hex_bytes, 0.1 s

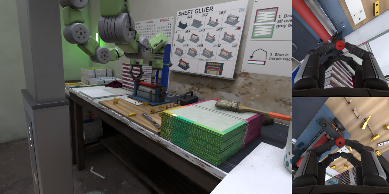R 68 186 1096, -6 100 0, 1 0 -100, 18, tips 19 -18 146, 18 17 146, -18 7 143, -18 -7 143. L -62 185 1283, -1 100 5, -100 0 -10, 18, tips 19 16 147, 18 -18 147, -18 -6 143, -18 6 143. Base. Camera 1185, 1 25 97, 100 -5 0

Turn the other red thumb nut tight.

8067D38008267FFAB9F898008008008008008008008008008008008008047D17FF828800ABBF928018198068007E280D8007DE80D80082180D800800800
